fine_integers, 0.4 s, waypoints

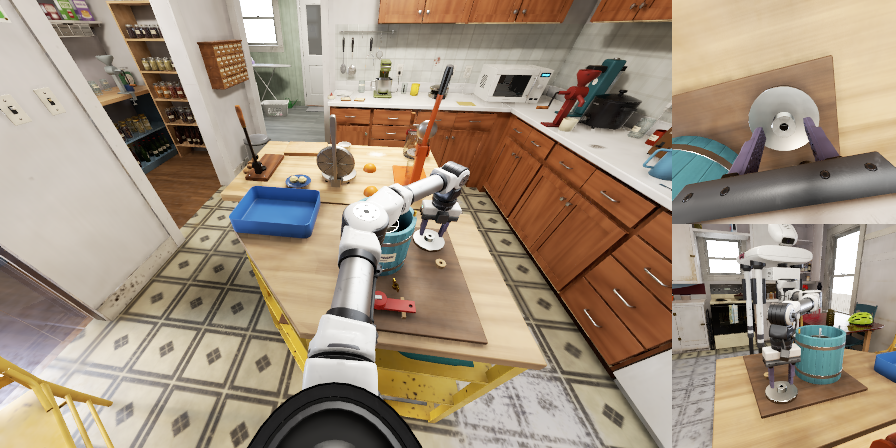R 825 -343 57, 0 0 -100, -14 -99 0, 54. Base. Camera 254 -1 597, 75 -1 -66, -1 -100 0
82466,-34285,5658,31319,-2259,19,5366,0,0,0

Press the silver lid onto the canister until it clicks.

82441,-34316,3607,31390,-2267,144,5366,-22,0,-3
